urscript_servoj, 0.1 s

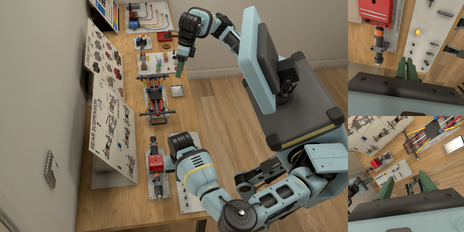R joints 148 63 -80 111 -67 99 -108, 451 -285 304, 21 21 -95, -28 -92 -27, 66. L joints 126 29 -89 101 -85 92 -17, 500 107 103, 0 0 -100, -100 -1 0, 6. Torso joints 347. Base. Camera 603 755 1147, -8 -68 -73, -99 12 0
servoj([2.5747, 1.0997, -1.3892, 1.9350, -1.1778, 1.7303, -1.8807]) # right
rq_move(102) # right
servoj([2.1999, 0.5135, -1.5604, 1.7706, -1.4898, 1.6097, -0.2973]) # left
rq_move(242) # left
set_torso([0.347])
set_base([0.000, 0.000, 0.0000])

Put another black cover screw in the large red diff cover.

servoj([2.5779, 1.0989, -1.3873, 1.9322, -1.1758, 1.7330, -1.8813]) # right
servoj([2.2288, 0.3925, -1.5632, 1.6099, -1.4703, 1.6182, -0.3362]) # left
rq_move(255) # left
set_torso([0.345])
set_base([0.000, 0.000, 0.0001])
